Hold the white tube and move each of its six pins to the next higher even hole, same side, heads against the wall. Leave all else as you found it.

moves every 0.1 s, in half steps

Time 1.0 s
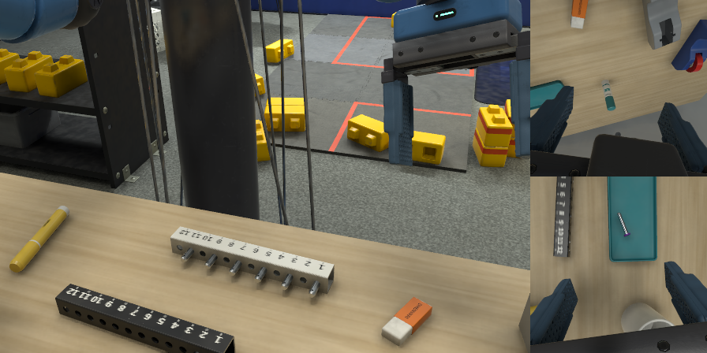C531 R429568343527592471484474405094e432537434 L538557349498582442579466448094e537536458

R500500500500500500460 L500500500500500500460
R505500504498496501460 L497500502501502497460
R511500510497492502460 L492502505500508496460
R522502524495484508460 L481504512502518492500
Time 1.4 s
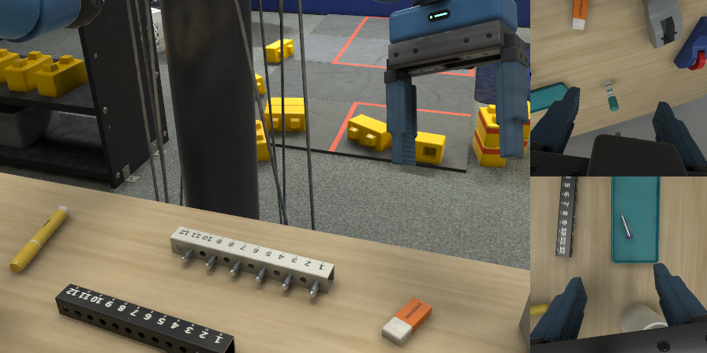C531 R430569344527592470488473405065e432538436 L537557350497582443575464445074e537536458

R536502538493472512460 L472504520507526488469
R553504554494464516464 L462506526512536490500
R565506565494460520500 L451510531517544494500
R575508576493458523500 L443516534524548501500
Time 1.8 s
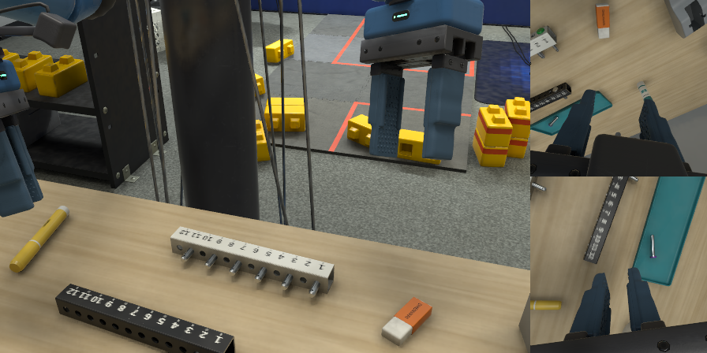C531 R443570357522594473519469407022e435538447 L528559356487588454554467422050e536536458

R581510581497456525500 L441524538530552509500
R581514581498456527500 L444534536530554517500
R581520581500456526500 L453546530529554519500
R579532580502456525500 L461556525527554523500
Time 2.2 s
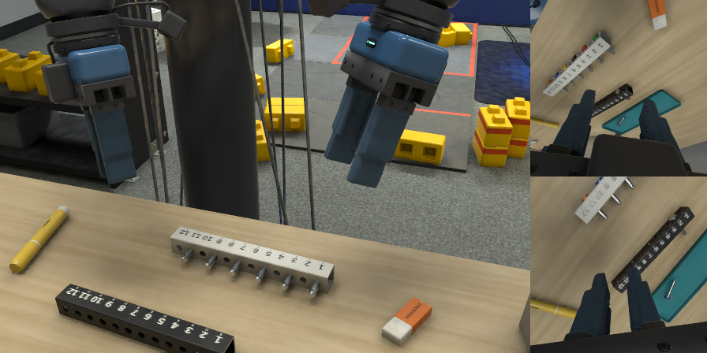C531 R461573375510597477554475420022e428536461 L516568363464592484520491402050e537534451

R576542575503456524500 L470564519524554530500
R569556567505456523500 L475566513519552533500
R560570557505456523500 L481566512515550535500
R548570545507456522500 L485558510510546534500
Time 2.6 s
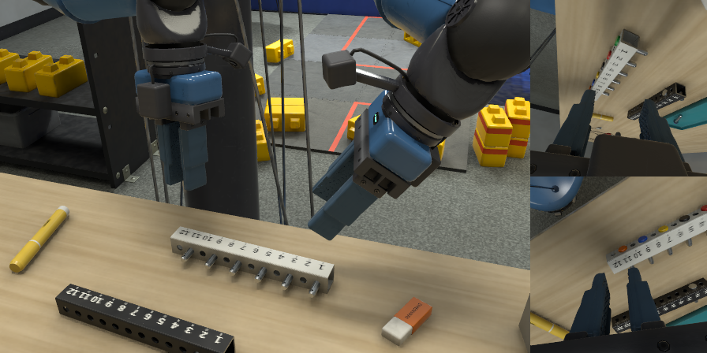C531 R475587389499598481581490443022e420535458 L511583366441580515481504402050e539530439

R537560536509460518500 L488546508505540530500
R526544526508470512500 L493534507502530525500
R515528516504480507500 L496522505499518517500
R508514509502488503500 L496510505498508508500
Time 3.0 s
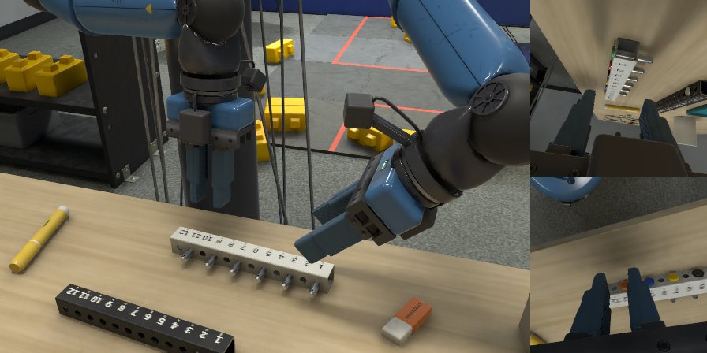C531 R479595394494598484591499459022e421536453 L510589367433569528462500407050e541523427

hold
R501500502
L500500500
hold
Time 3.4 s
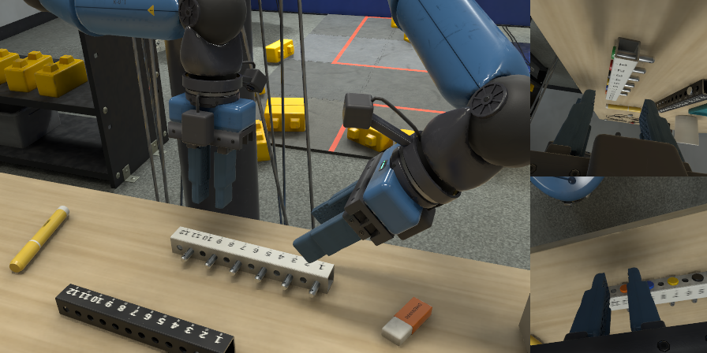C531 R480595394493598484592500461022e421536453 L509589367433569528461500408050e541523426

R505500497 L505500497
R512500492 L513500494501502497500
R521500489500502500500 L521502492
R531500485 L527502487498500497500
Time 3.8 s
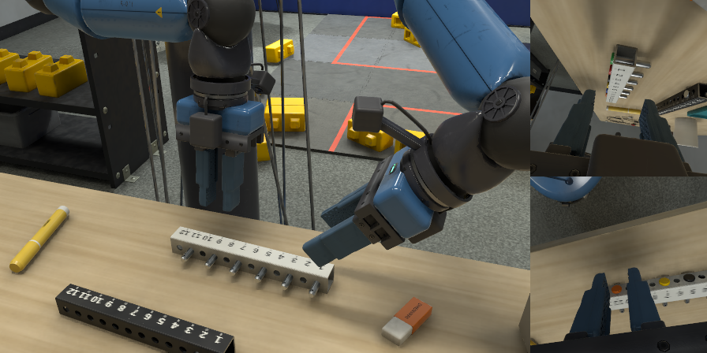C531 R483595392493599484592500460022e423537451 L512589366434570529460500408050e542522424

R530502483 L527504487497500495500
R523504488 L522506490498500494500
R513502494 L513504494
R505500497 L504502500499502498500
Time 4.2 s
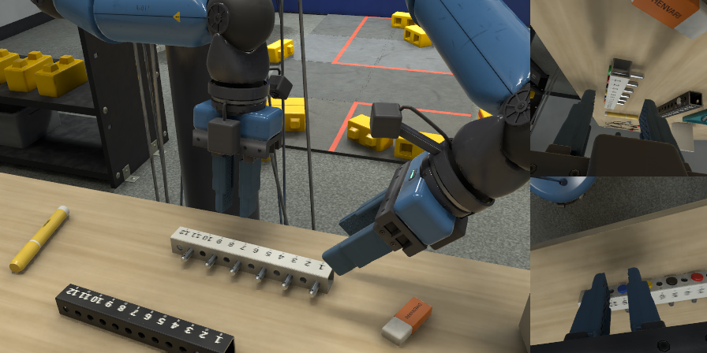C531 R488596390493599484592500460022e428538448 L517591364436572528460500408050e544520422

hold
L498500501
hold
hold
R495500503 L495500503
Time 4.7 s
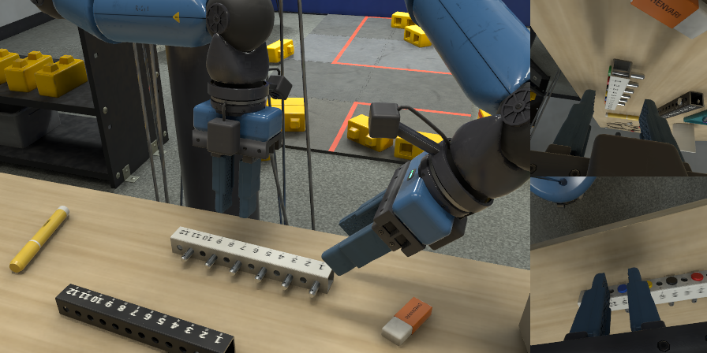C531 R487596390493599484592500460022e428538447 L517591364437572528460500408050e544520422

R487500506 L487500506501500502500
R479500508 L478498510502500503500
R473498513 L471498511502500503500
R473498513 L473498513502500506500
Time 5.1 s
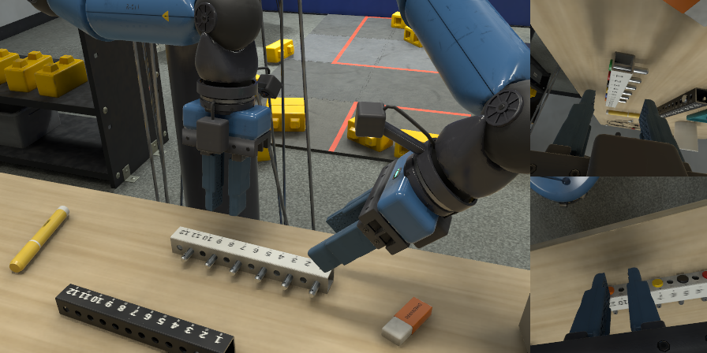C531 R483596392493599484592500460022e424537450 L512591366435571529460501408050e542521423

R478500510 L478498510
R487500506 L487500506502500503500
R495500503 L494500502
hold
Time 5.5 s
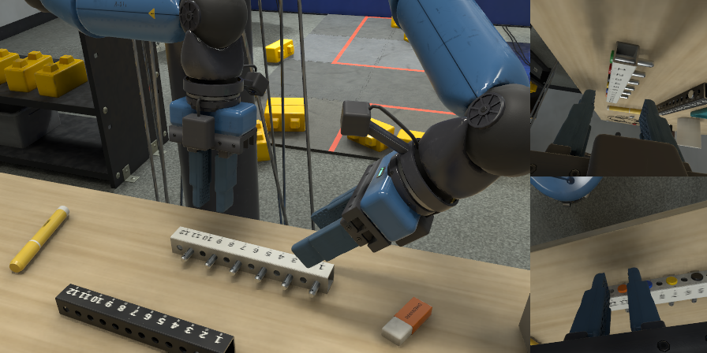C531 R480596393493599484592500460022e422536453 L509591367434569530460500408050e541522424

hold
R498500501
R493500504 L493500504
R485500507 L484500508501498502500
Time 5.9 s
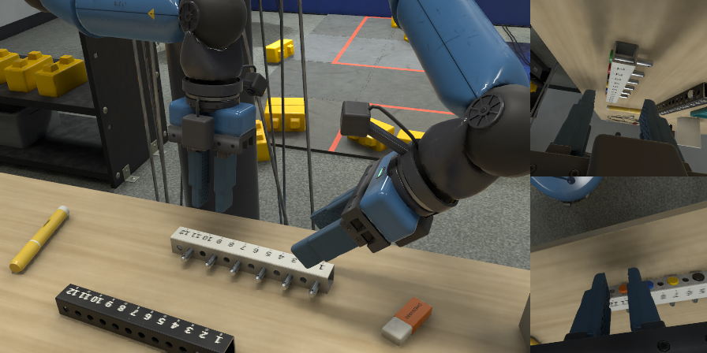C531 R480596393493599484592500460022e421536453 L509591367433569530460500408050e541522424

R476500511 L476500511502498506500
R471500511 L473498513503500508500
R475500509 L474498512503500508500
R481500507 L479500508503500508500
